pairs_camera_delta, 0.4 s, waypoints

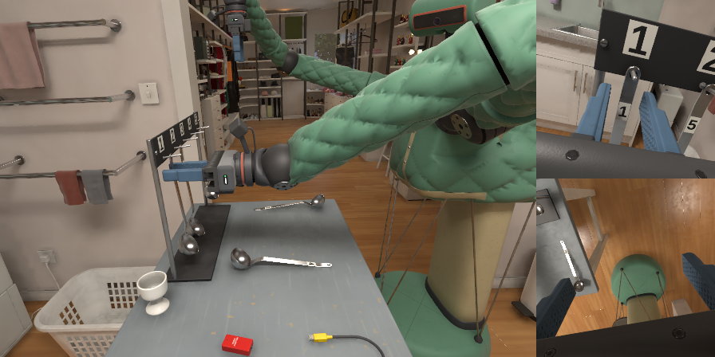R -97 -409 980, 4 93 35, 1 -36 93, 110. L -180 -13 550, -100 4 0, -2 -35 94, 31. Camera 405, -4 -93 -35

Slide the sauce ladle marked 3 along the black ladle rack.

R: position x=+0 y=+0 z=+0 rotation rx=-0.1 ry=+0.0 rz=+0.1 | L: position x=+36 y=-4 z=+4
